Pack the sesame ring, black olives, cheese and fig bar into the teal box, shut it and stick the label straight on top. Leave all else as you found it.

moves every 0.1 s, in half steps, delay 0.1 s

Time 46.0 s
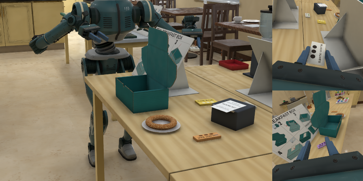C518 R461581700574537444439500420046e363598760 L580594734505557418400501495047e585608840

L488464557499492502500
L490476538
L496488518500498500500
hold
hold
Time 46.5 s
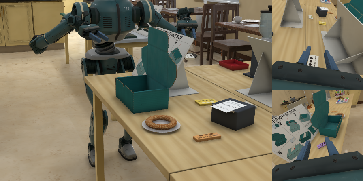C518 R461581700574537444439500420046e363598760 L577587745509556418401500490043e586605845

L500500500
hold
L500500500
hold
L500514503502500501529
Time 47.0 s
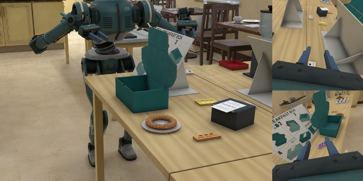C518 R461581700574537444439500420046e363598760 L577587745509556418401500490043e586605845

L501536506504500501500
L500562510510500500500
L499586514512498501500
L498600516514498501500
L496604518514500501500
